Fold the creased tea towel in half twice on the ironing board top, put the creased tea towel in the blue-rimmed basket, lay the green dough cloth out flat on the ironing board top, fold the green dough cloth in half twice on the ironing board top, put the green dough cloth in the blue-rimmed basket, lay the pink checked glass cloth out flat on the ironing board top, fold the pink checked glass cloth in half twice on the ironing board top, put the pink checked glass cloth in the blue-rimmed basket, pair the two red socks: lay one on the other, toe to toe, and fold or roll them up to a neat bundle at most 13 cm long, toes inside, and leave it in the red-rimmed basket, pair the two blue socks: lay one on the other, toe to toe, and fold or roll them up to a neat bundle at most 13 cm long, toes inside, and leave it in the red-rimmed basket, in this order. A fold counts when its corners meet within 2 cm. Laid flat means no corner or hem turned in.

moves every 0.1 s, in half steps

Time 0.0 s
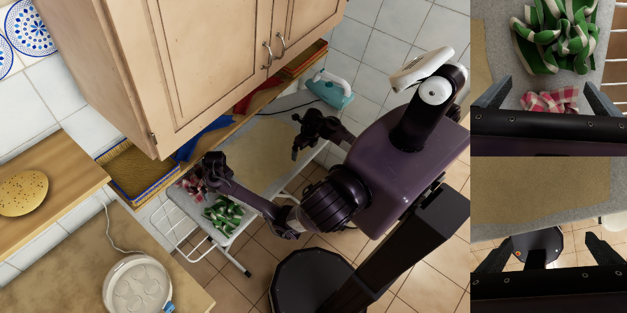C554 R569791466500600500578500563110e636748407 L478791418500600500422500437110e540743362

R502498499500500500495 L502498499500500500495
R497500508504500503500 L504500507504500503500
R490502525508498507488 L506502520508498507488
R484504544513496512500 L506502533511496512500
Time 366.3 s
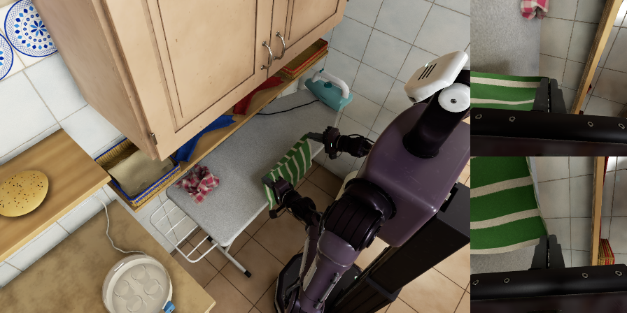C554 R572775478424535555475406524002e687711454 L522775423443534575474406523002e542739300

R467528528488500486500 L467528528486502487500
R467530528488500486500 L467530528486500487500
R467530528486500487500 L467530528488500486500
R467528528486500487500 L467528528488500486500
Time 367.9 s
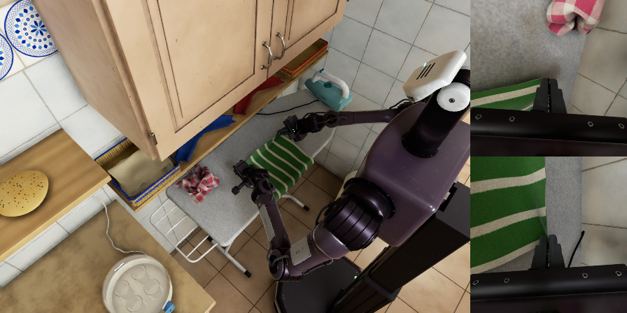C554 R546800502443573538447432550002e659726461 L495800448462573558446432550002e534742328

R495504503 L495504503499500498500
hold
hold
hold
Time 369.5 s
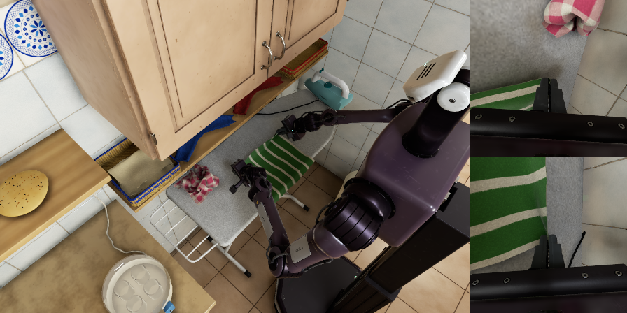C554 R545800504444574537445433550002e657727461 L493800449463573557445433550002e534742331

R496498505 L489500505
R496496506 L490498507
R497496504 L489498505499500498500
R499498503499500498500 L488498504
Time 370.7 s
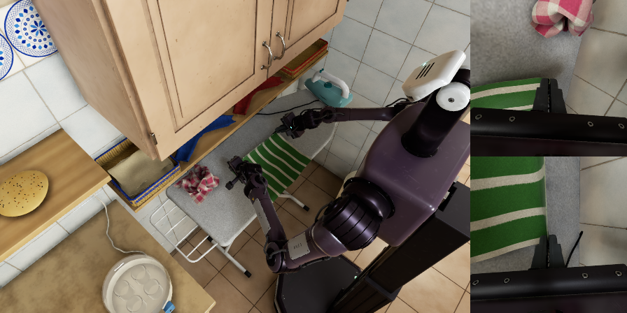C554 R544798505444574537445433551002e657726462 L491798451463573557446433551002e533741333

R522464477508500507500 L525466474506500508500
R525470474508500507500 L528470472506500508500
R525480474506500508500 L530480471508500507500
R525490474506500508500 L533492472508500507500
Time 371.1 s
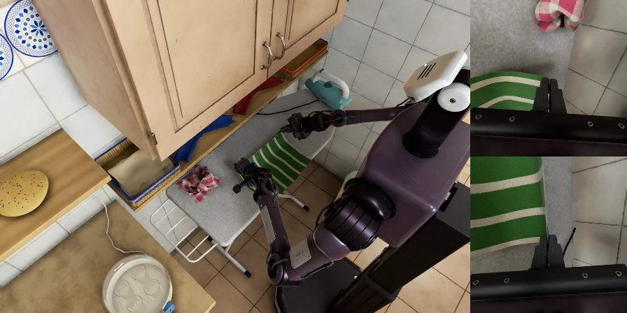C554 R550792500440568541450427547002e666723461 L497792446459568561450427547002e533742323

R526498471509500509500 L532500470509500509500
R529504469509500509500 L534504469509500509500
R531508468509500509500 L535508467507500510500
R529510469509500509500 L535508467507498510500
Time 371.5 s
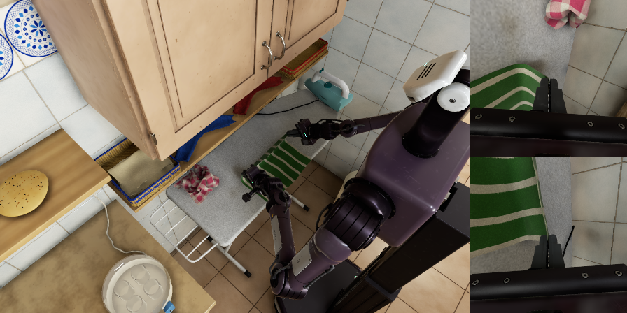C554 R556793494435562545454422542002e673721459 L504793439455561565455421542002e535741315

R529512469509500509500 L536510468509498509500
R530512471509500509500 L534514469509500509500
R528514472509500509500 L532516470509500509500
R528518472510500511500 L530518471510500511500
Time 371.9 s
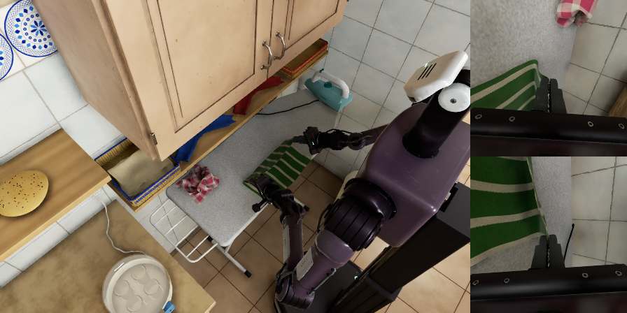C554 R563796488431554548460416537002e677721455 L512796433451554569460416537002e538741310

R527520473510500511500 L531522473510500511500
R527524473509500509500 L531524473509500509500
R527526473509502509500 L531526473507500510500
R527524473509502509500 L529524474510500511500
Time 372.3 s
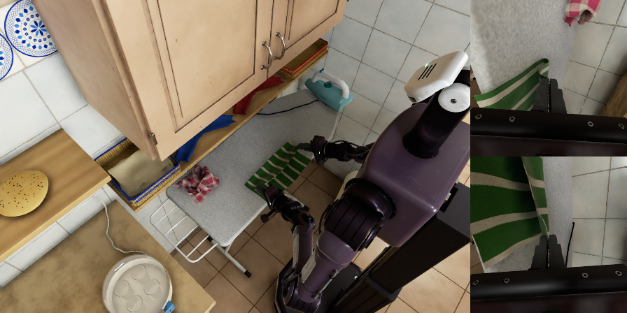C554 R569801482428546552466411531002e679724449 L519801427447545572467411531002e543742308

R525524474506500508500 L528524472510500511500
R525524474 L529522474511500512500
R523524475504500503500e499508489 L529520474511500512500
R519518479 L525516478509500509500
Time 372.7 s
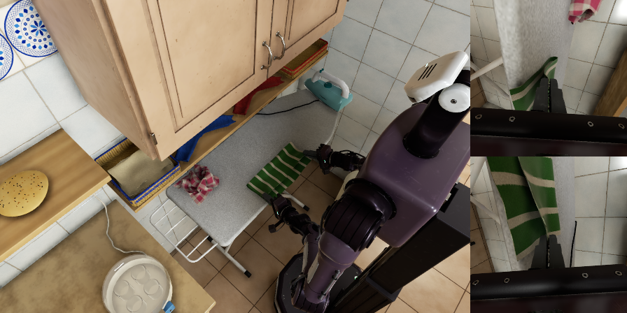C554 R574807477426541554470409528002e679726445 L525806421444534575475406524002e549743307

R512512485 L517512485507500505500
R507506492 L507506492505500504500
R503502496
L501500497
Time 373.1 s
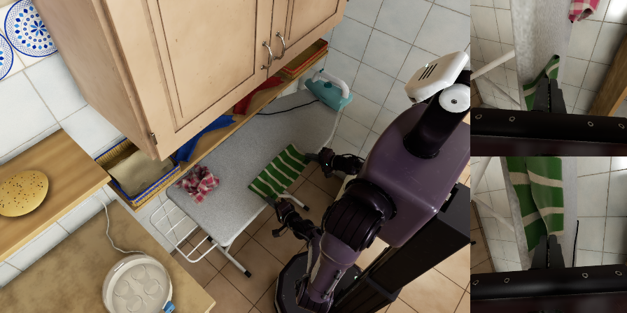C554 R576809475426541554470409528002e679727444 L528808419443530576478405521002e551744308

L501498497
hold
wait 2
R500502500
R500506500
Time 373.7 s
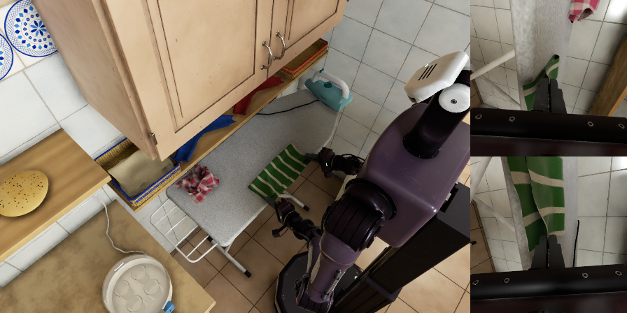C554 R576810475426541554470409528002e679727444 L528808419443530576478405521002e551744308

R499506498
R501504497
R501504497
hold
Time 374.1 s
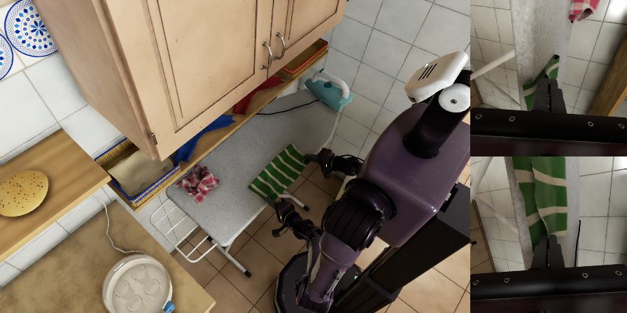C554 R576811475426541554470409528002e678728444 L528808419443530576478405521002e551744308

R501502497
R501504497
hold
R501506497
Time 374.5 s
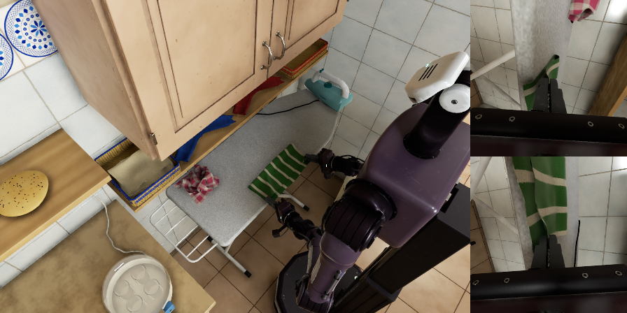C554 R576811475426540554471408527002e678729443 L528808419443530576478405521002e551744308

hold
R499500498500500500500
hold
hold
R501500497
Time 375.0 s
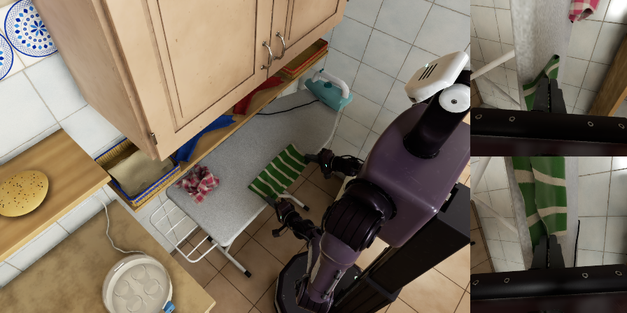C554 R576811475426540554471408527002e678729443 L528808419443530576478405521002e551744308

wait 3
R501502497
R504502494
R506502490
R508502489497500499500
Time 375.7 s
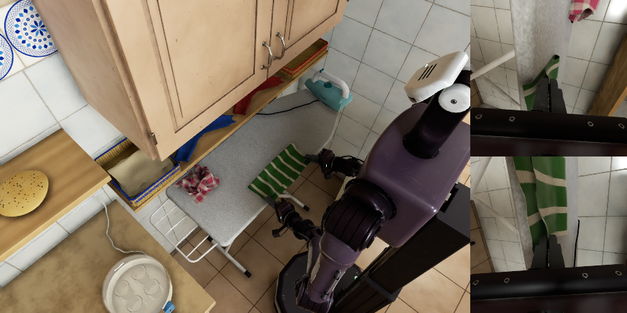C554 R576811475426539554471408527002e678729443 L528808419443530576478405521002e551744308

R510502488
R512502487
R510502488
R507502492
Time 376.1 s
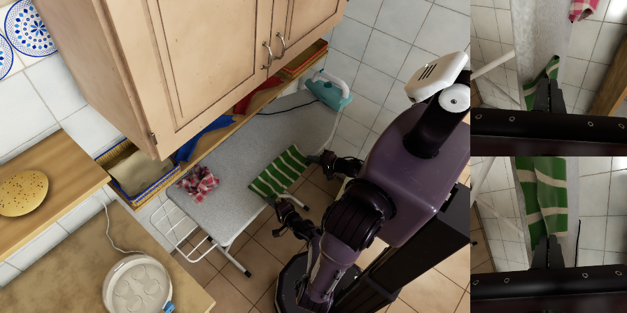C554 R578811473426540554471408528002e679728442 L528808419443530576478405521002e551744308

hold
R504496495
R505492497
R502492499
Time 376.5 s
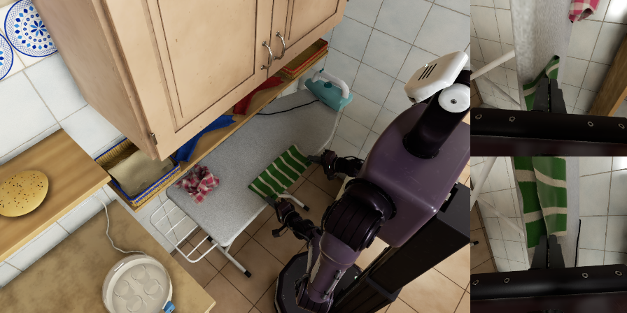C554 R579810473426541554470409528002e680727443 L528808419443530576478405521002e551744308

hold
hold
R505498497508500507500 L504502494505500504500
R509498495514500513500 L509504491508500507500
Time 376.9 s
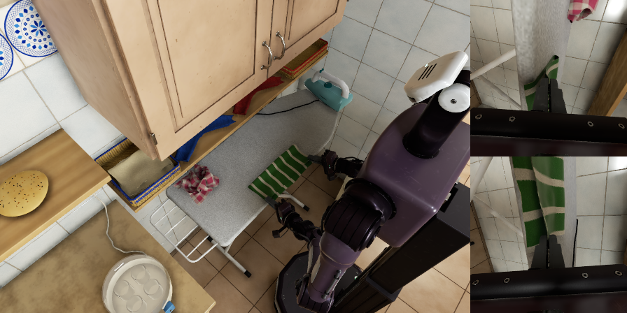C554 R579810473425536555473407525002e680728442 L528809419442528577480404519002e552744308

R511500495514500515500 L513504491509500509500
R512498496515500517500 L512504492507500510500
R512498496515500517500 L511504490509500509500
R509500495514500515500 L509504491509500509500
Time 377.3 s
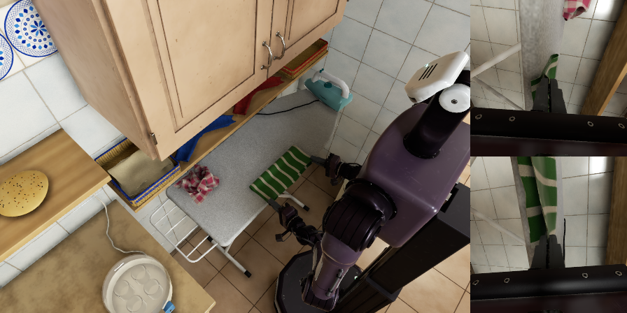C554 R582810472421520558485402514002e677732436 L531810417441519579486402513002e556745311

L506502495
R501498497
hold
hold
hold
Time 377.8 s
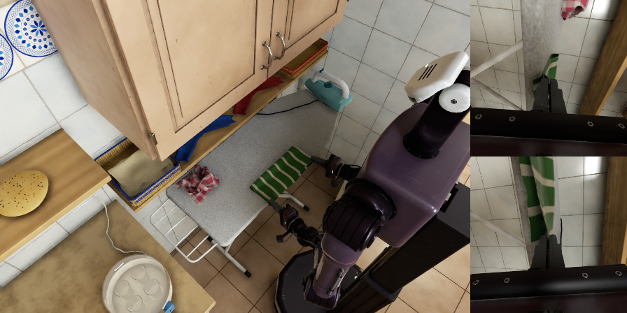C554 R582810472421518558487402512002e676734434 L531810417441517579488402512002e557746312

R502494499501500502510 L499494498500500500510
R502490499501500502512 L499490498500500500512
R501490497 L499492498
R499492498 L499494498
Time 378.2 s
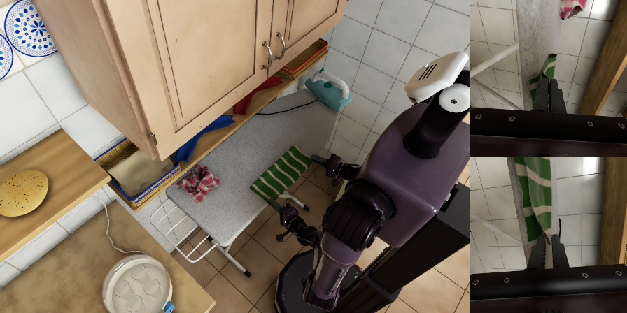C554 R582809472421517558488401512014e676733435 L531809417441517579487402512008e557745311

hold
R502498499
R506498504 L495498491
R513498507 L492498484
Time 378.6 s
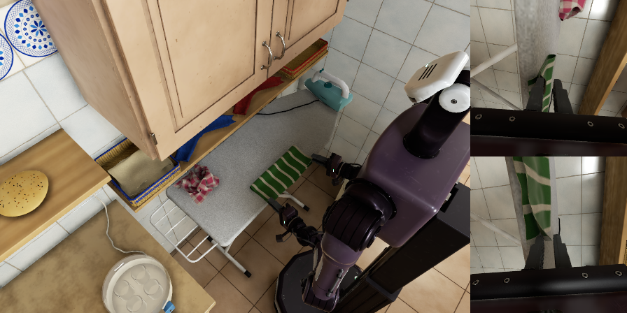C554 R583808473421517559488401512014e677733435 L530808416441517579488402512014e556745310

R517498512 L487498480
R519498515 L485498479
R519500515 L484500477
R521500510 L486500473
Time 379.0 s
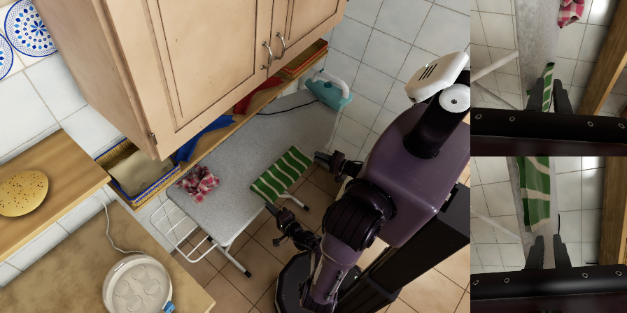C554 R587809477421517558488401512014e678732436 L527808412441517579488402512014e554744307

R523498497 L491500469
R527498486 L496498466
R527498473 L503498462
R524498463 L508500462
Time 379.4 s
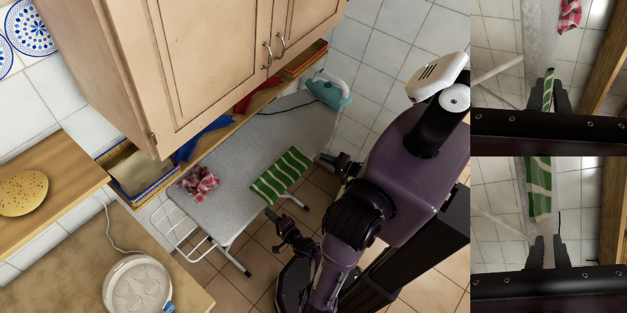C554 R593808473421517558488402512014e681730435 L527808404441517579487402512014e553742302

R514498475 L506500477
R504500491
L499500498
hold
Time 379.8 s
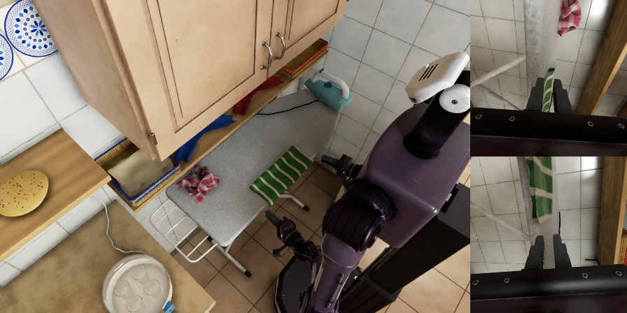C554 R594809471421517559488401512014e682730434 L527808403441517579488402512014e553741300

hold
hold
hold
L504500498
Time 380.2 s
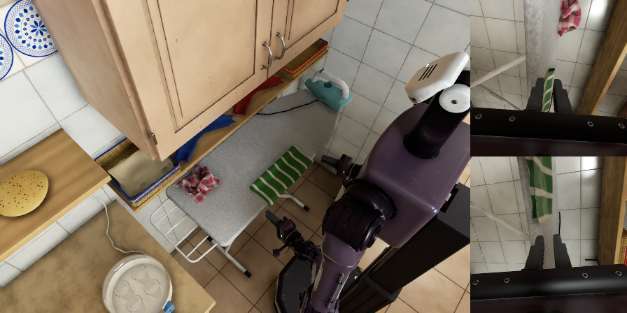C554 R594809471421517559488401512014e682730434 L527808402441517579488402512014e553741300

hold
hold
hold
R501498497496502502500
R503500496492502506500 L498498496
